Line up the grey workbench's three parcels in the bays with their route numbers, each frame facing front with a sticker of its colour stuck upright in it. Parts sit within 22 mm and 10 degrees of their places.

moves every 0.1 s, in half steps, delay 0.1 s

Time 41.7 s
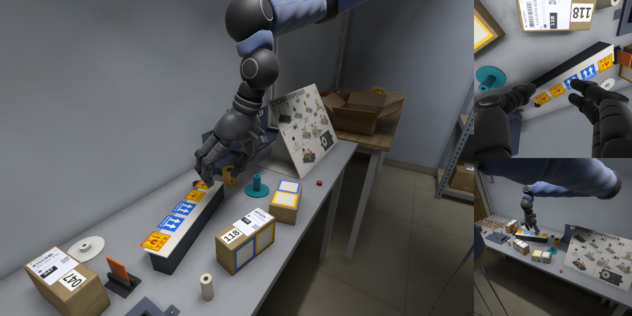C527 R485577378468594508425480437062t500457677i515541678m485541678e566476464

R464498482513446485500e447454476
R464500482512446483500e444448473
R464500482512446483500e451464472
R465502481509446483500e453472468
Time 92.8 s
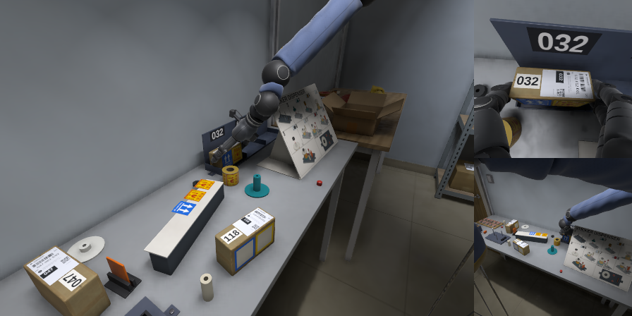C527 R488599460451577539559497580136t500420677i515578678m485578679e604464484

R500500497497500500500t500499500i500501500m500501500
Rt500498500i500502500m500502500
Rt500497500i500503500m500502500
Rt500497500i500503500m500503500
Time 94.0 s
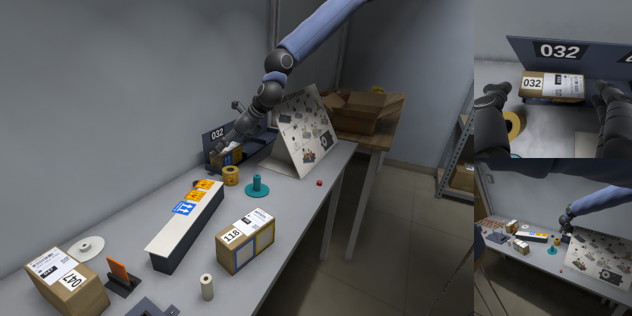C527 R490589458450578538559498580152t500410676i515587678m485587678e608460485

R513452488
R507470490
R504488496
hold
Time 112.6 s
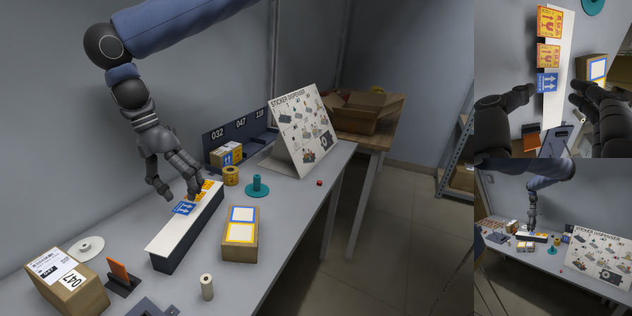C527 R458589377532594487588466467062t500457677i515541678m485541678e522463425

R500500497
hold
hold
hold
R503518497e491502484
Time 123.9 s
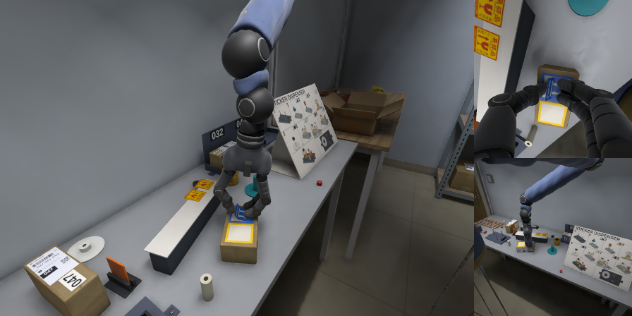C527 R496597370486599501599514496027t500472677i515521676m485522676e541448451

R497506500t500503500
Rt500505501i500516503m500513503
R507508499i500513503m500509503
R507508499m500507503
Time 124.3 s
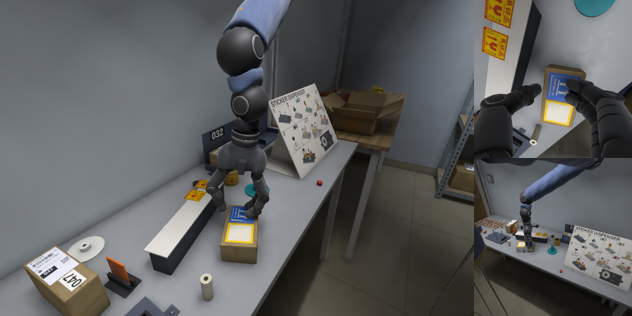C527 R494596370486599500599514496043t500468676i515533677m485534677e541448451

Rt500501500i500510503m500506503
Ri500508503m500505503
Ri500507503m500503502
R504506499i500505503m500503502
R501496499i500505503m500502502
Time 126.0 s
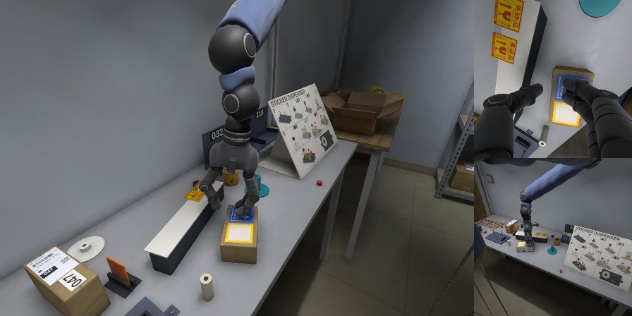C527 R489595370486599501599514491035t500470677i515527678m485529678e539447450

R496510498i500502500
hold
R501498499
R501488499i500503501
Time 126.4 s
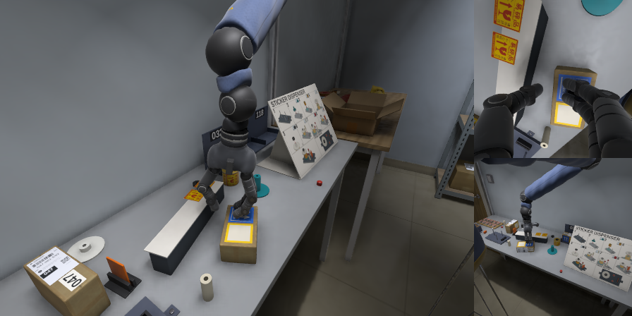C527 R488596370487599501599513491035t500470677i515527678m485528678e539448449

R506472497
R516454496500502500500i500501500
R518458496500504500500
hold
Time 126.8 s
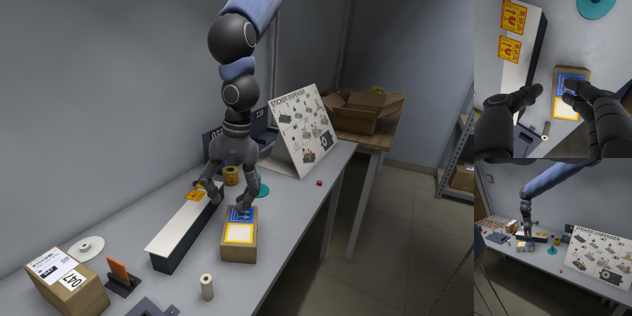C527 R490589370486599501598514490036t500470677i515529678m485528678e540445451

hold
hold
R500498497
R496496501500502497500t500492500i500508500m500509500
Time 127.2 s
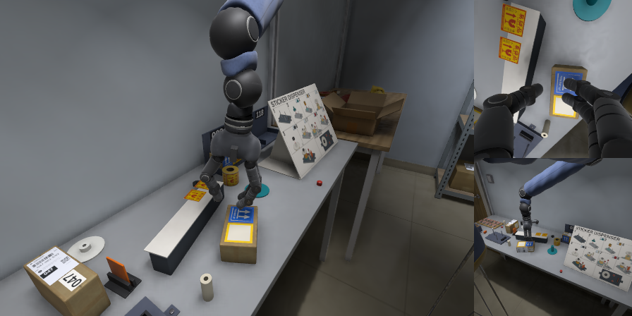C527 R490588370486599501598514489036t500470677i515529678m485528678e541443451

R484494509497504491500t500487500i500513500m500513500
R468490522495508486500e496488496
R451482535492512477500i500507500
R434478546492516469500
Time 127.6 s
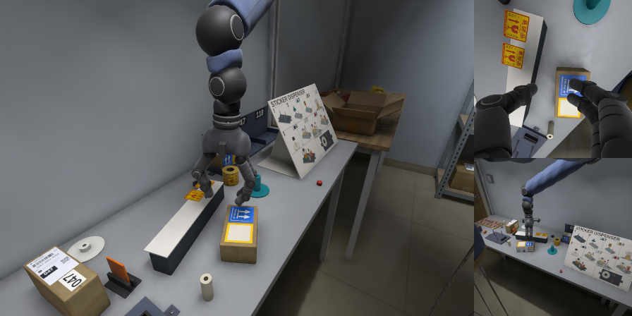C527 R486587374495600499599505484059t500458677i515540678m485540678e540442451

R424478553491518462500
R422488552493518460500
R432508545495516466500
R450520531498512474500
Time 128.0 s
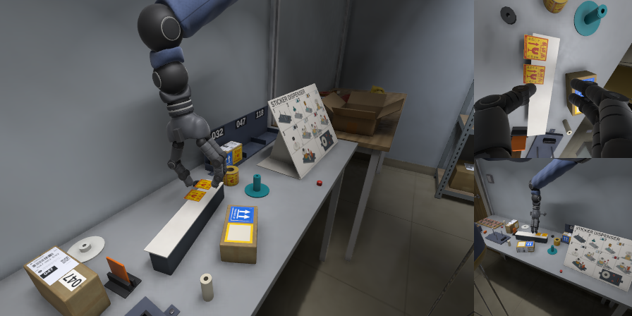C527 R470585386522597490593476472062t500457677i515541678m485541678e533441443

R467522520499508484500
R486516511500504492500
R496506504
hold
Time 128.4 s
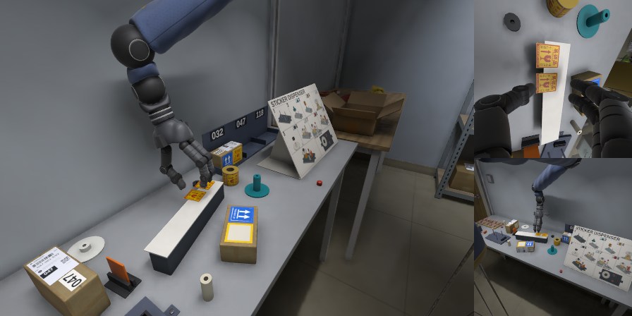C527 R464589391532594487588465468062t500457677i515541678m485541678e524447432

R503498497
hold
R501508499
R501528499
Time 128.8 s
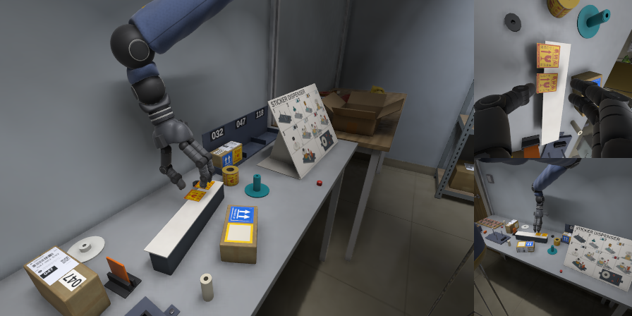C527 R464589391532594487588466468062t500457677i515541678m485541678e524447431

R503540497
R506540494
R510526493e492518488
R519508491
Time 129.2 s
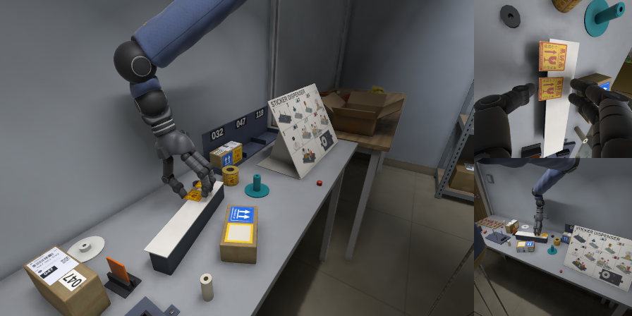C527 R464598390532594488588466468062t500457677i515541678m485541678e523453429

R519494491
R511492495
hold
hold
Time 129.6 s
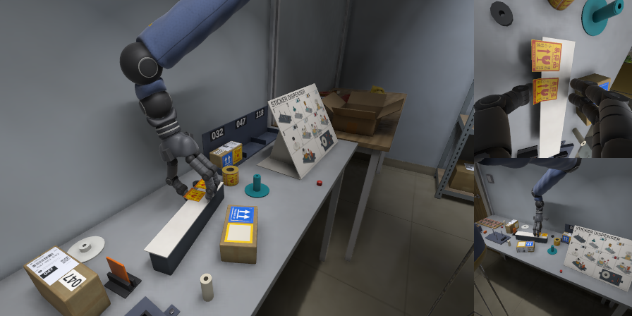C527 R467598389532594488588466468062t500457677i515541678m485541678e524452431

hold
R497496497t500505500i500495500m500495500
R494494500
R494494500t500505500i500495500m500495500
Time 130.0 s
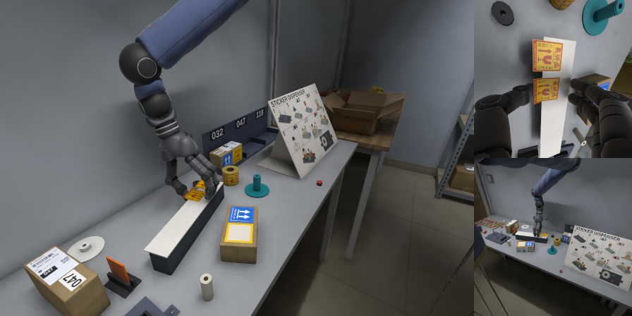C527 R466598389532594488588466468058t500459677i515540678m485540678e524452430

R496494501t500505500i500495500m500495500
R497494500t500505500i500495500m500495500
R497494500t500505500i500495500m500495500
R496496498t500505500i500495500m500495500
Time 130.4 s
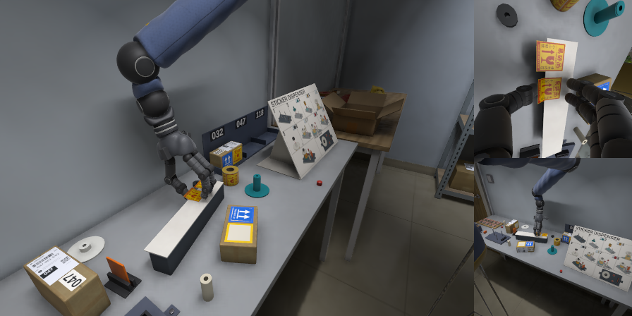C527 R465597390532594488588466468046t500465677i515534678m485534678e523452430

R496496498t500505500i500495500m500495500
R499496499t500505500i500495500m500495500
R499494499t500505500i500495500m500495500
R497494500t500505500i500495500m500495500
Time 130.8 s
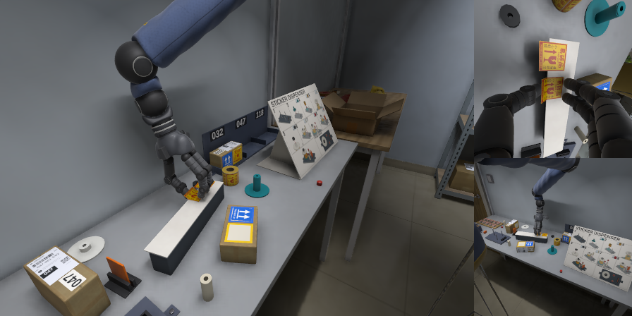C527 R464597390532594488588466468035t500471677i515528678m485528678e523452429

R497494500t500505500i500495500m500495500
R497496500t500505500i500495500m500495500
R496496498t500505500i500495500m500495500
R496494498t500505500i500495500m500495500
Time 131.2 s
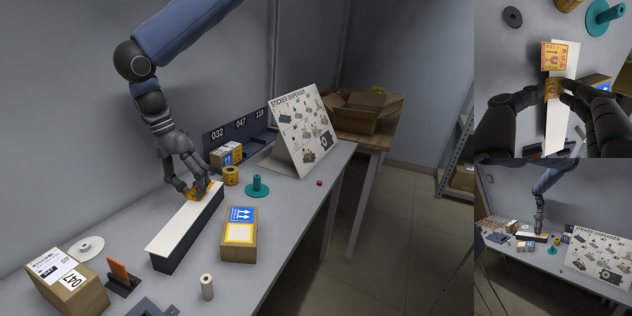C527 R463597391532594488588466468023t500477677i515522678m485523678e523452429

R497494500t500505500i500495500m500495500
R497496500t500505500i500495500m500495500
R497498500t500505500i500495500m500495500
R499500499t500505500i500495500m500495500
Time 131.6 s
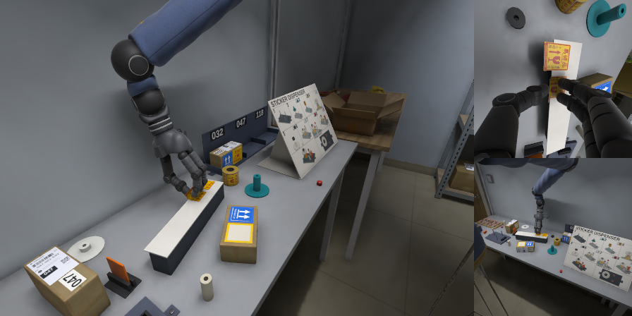C527 R462596391532594488588466468012t500482677i515517678m485517678e522452428

R499500499t500505500i500494500m500495500
R499498499t500505500i500494500m500495500
Rt500505500i500494500m500495500
Rt500505500i500495500m500495500
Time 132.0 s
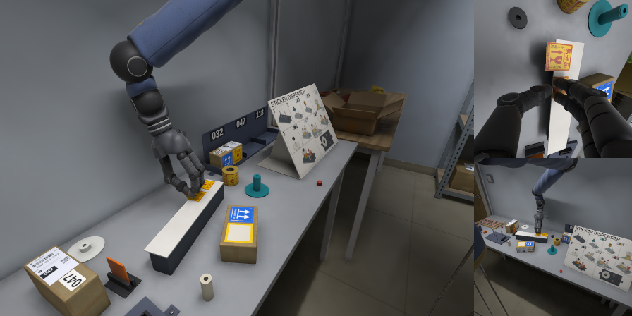C527 R461597391532594488588466468000t500488677i515511678m485511678e522452427

Rt500503499i500497499m500498499
Rt500505498i500495498m500496499
hold
Rt500505498i500495498m500496499
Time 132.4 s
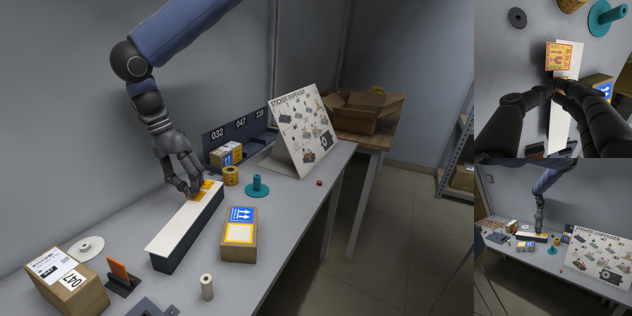C527 R461596391532594488588466468000t500490677i515509678m485509678e522452427

hold
Rt500504498i500497499m500497499
hold
hold
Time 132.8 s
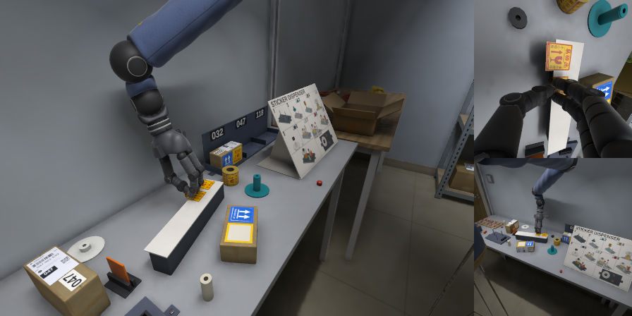C527 R461596391532594488588466468000t500490677i515508678m485508678e522452427

R503492497
R504486496
R510476496
R514466495t500503499
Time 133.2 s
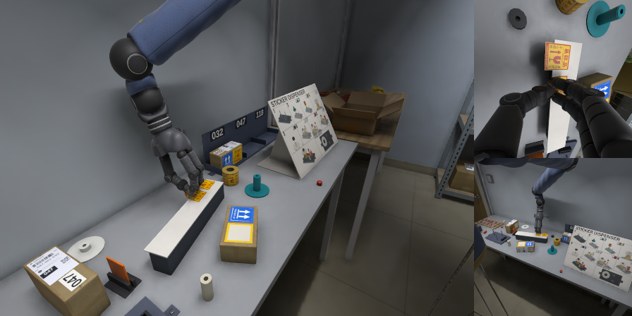C527 R462595391532594488588466468000t500491676i515507678m485508678e522451428

R516456493
R516452491
R517454489500500497500
R522460482500498494500
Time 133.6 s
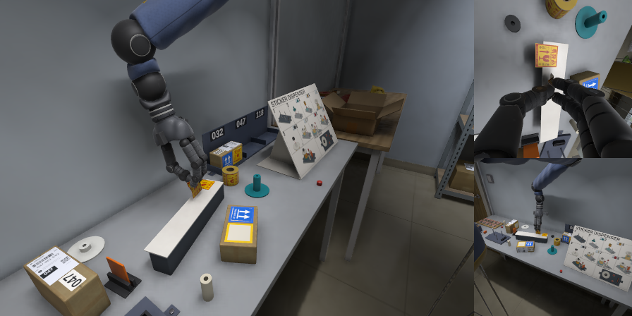C527 R465586390531594488588466468000t500491676i515508678m485508678e525446432

R536470466500494489500
R551478449499490484500t500504499
R564488428499486482500i500497499e473502460
R572496413499482482500m500497498e462490442
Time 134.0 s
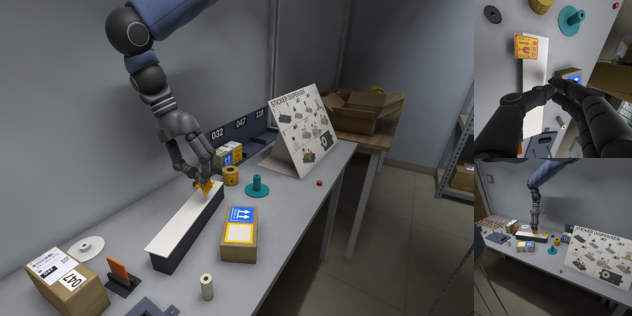C527 R474580382540591489587459473000t500491677i515508678m485508678e524442431

R570506406498480483500e454490431
R568516406496480484500e458510432
R559522420495484486500
R548524435493490487500
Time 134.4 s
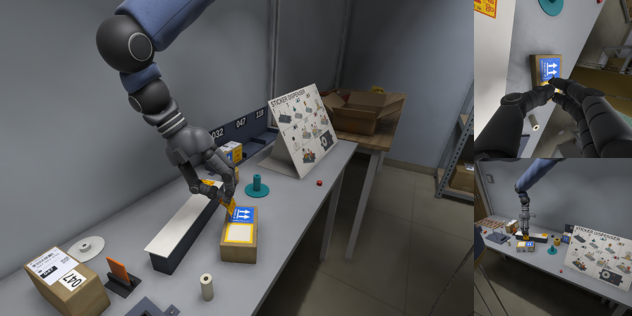C527 R488583362552585494584448486000t500492677i515508678m485508678e516441420

R532528456495494491500
R516530476497496494500
R505530487
R496528496
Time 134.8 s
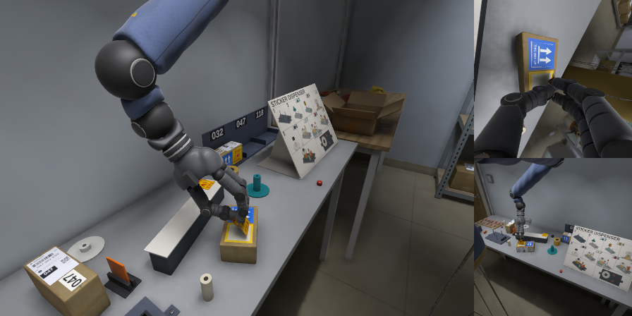C527 R494589354557582494582443492000t500492677i515508678m485508678e513448413

R489524500
R490520498
R493510498
R499500499
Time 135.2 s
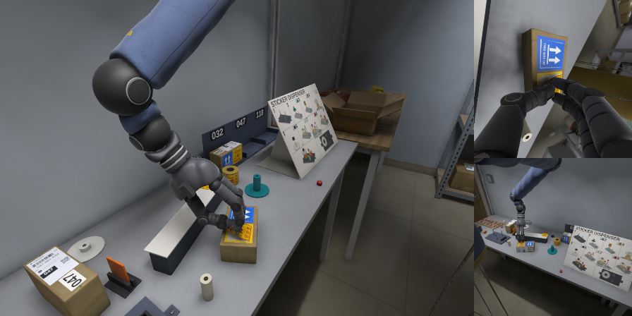C527 R492595354557582494581442492000t500492677i515508678m485508678e511452409

hold
hold
R500496497497502503500t500502499i500497499m500497499
R500496497497502506500t500501500i500499500m500499500
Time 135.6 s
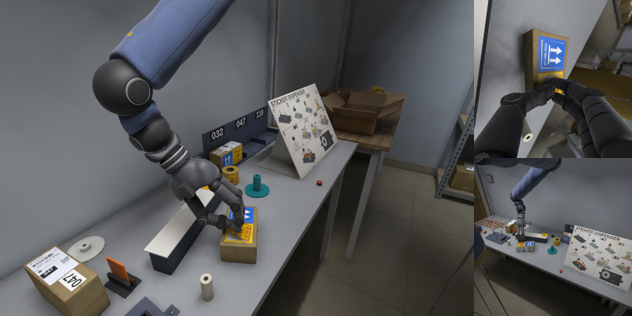C527 R492595354557582494582443492000t500492677i515508678m485508678e511453409

R504496499498498507500t500499500i500501500m500501500
R504496499500496508500t500498500i500502500m500502500
R503496497500496508500t500496500i500504500m500504500
R503496497498498510500t500495500i500505500m500505500
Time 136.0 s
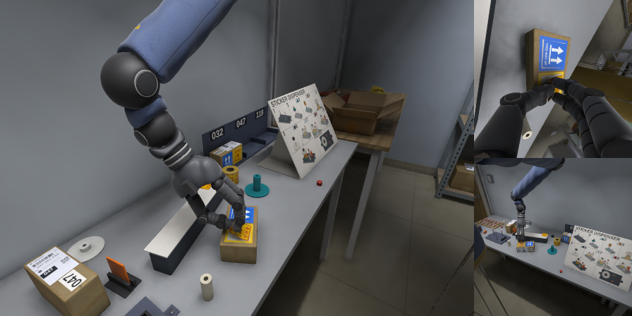C527 R492594354552585493585447494000t500490677i515509678m485509678e513451413

R507496496498500510500t500492500i500506500m500505500
R511494497501500510500t500493500
R511494497503500509500t500494500
R510494496501500507500i500501500
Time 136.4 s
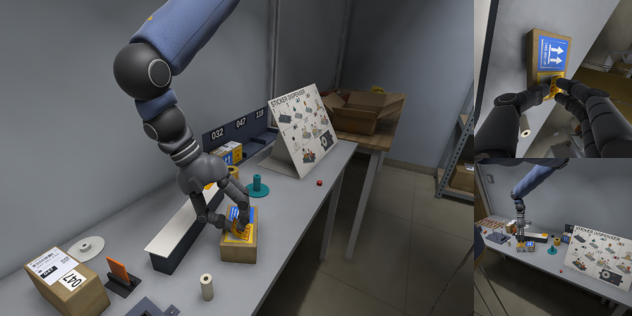C527 R493594354546589494588454494009t500482677i515515678m485514678e516449418

R507496499500500506500
Rt500500499
Rt500501499
Rt500502500
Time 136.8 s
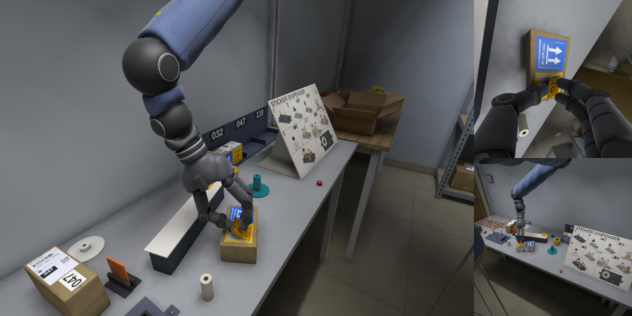C527 R494594354543590494590456494012t500481676i515515678m485514678e517449421

R502498496t500502500
Rt500502500
R503498497501498507500t500502500
R503498497501494518500
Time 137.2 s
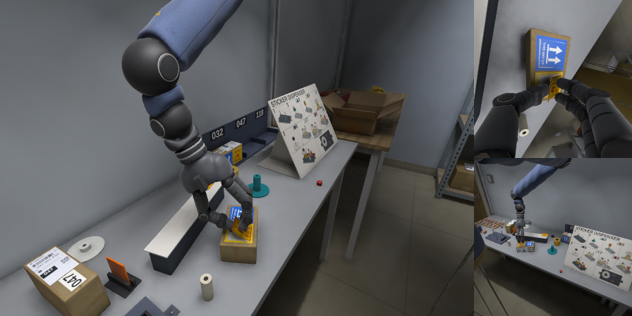C527 R494594354543590494590457494010t500483676i515515678m485514678e517449421

R507498496502492531500
R509500495505490540500e524478540
R510502496504492545500e527480543
R510504496503498550500
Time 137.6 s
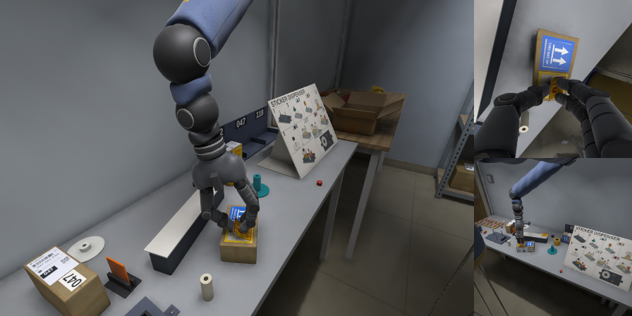C527 R494594353519598499598481500008t500484676i515515678m485514678e521445428

R510504496502500542500
R509504497501500533500
R504506496501500521500
R503506497500500511500
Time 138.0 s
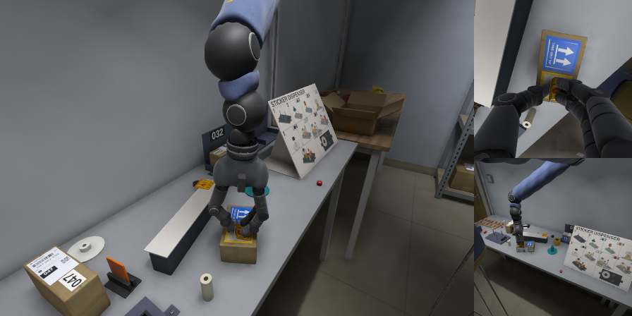C527 R495596353491600500600509500008t500484676i515515678m485514678e527445436

R503508497498500507500
R503510497500500506500m500501501
R501508499
Ri500503502m500503502
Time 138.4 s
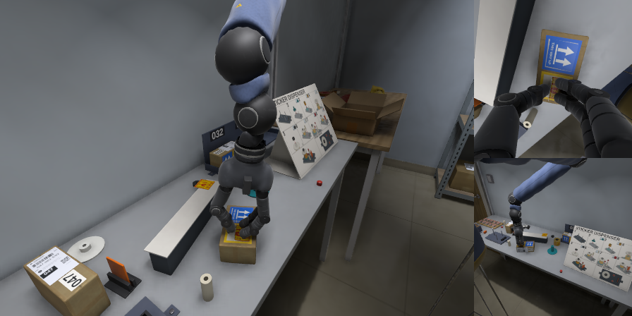C527 R495597353486599501599514500007t500483677i515512677m485513677e528446437

Ri500504502m500504502
Ri500505502
Rt500496500i500510503m500510503
R497506500t500486500i500521503m500520503
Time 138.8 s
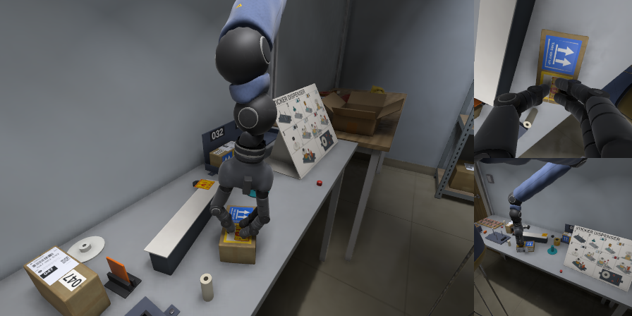C527 R495597353486599501599514500007t500483677i515512677m485513677e528446437

R493506498t500483499i500524502m500524502
R492504497t500485498i500526502m500526502
R490500498t500486499i500526504m500526504
R494504497t500497500i500521503m500522503
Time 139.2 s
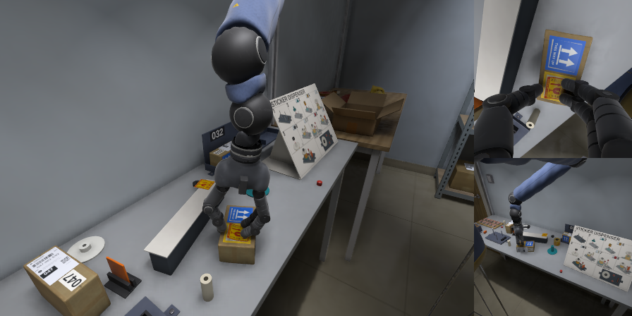C527 R493596353486599500599514500037t500467676i515527676m485526676e528446437

R497506497t500504501
Ri500512503m500513503
Ri500509503m500510503
Rt500502500i500507503m500508503
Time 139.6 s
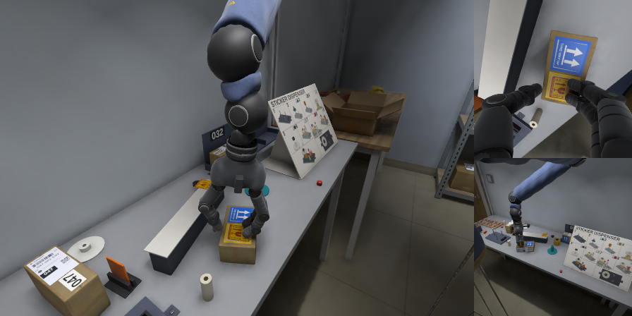C527 R491596353486599500599514500044t500469677i515535677m485535677e528446437

Ri500505503m500507503
Ri500504503m500505503
R504510499i500503503m500504503
R501504499i500502503m500504503
R500496497i500502502m500503502
R494494500500504503500i500500501m500501501
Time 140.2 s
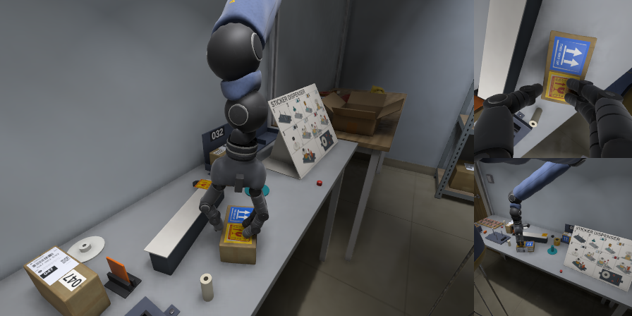C527 R492595353487599500599513500042t500470677i515534680m485534679e528445437

R487498501499508501500i500498500m500499500
R489504500500506500500i500496499m500496499e499504499
R494512500i500494498m500494498e496504496
R497514497i500492498m500494498e500512500
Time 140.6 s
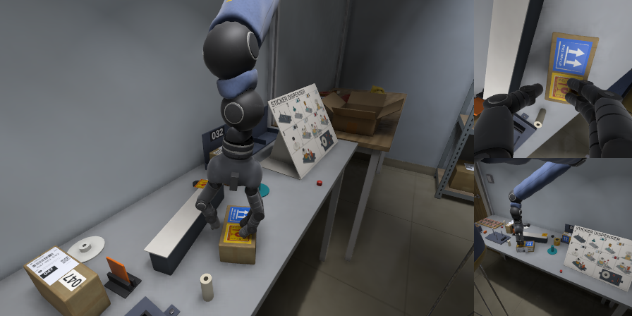C527 R490595354486599500599514496043t500470677i515536680m485535680e528445437

Ri500492498e503512503
R499502499i500494499m500497499
R497492500
R490490501500504503500i500499500m500498500
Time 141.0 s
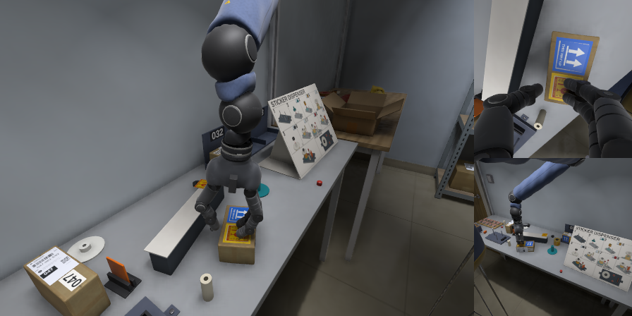C527 R489596354487599501599513496036t500470677i515528678m485529678e527445436

R482492501499508501500i500501500m500499500
R483502500i500502500
R492510497m500501500
R499510496
